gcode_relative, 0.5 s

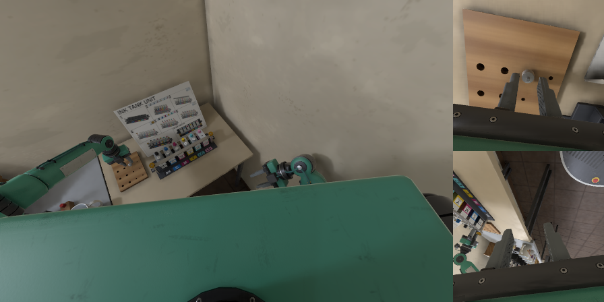R 315 -159 184, 4 67 -74, -82 -40 -41, 44. L 537 512 46, -1 0 -100, 47 -88 0, 26. Base. Head -6 61. Camera 119 -5 826, 49 -5 -87, -11 -99 0

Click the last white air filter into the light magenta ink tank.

T2 G91 G1 X-0.8 Y0.1 Z-16.1
